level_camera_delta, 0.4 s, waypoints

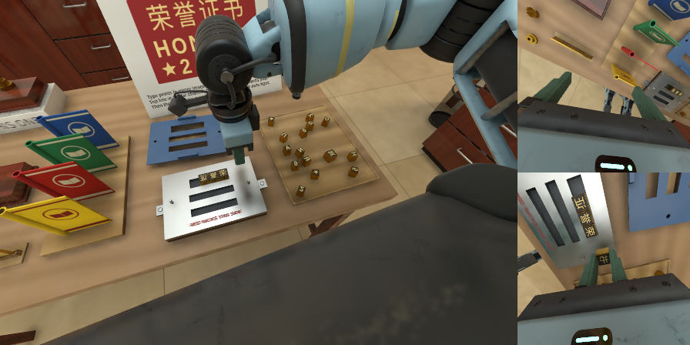R -45 347 263, 0 100 1, -25 -1 97, 22. L -436 186 103, 0 100 0, 85 0 53, 110. Base. Head -20 58. Camera 420, 0 85 53, 100 0 0

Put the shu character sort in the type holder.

R409501461500498501495 L500500500 B500500500 E500500
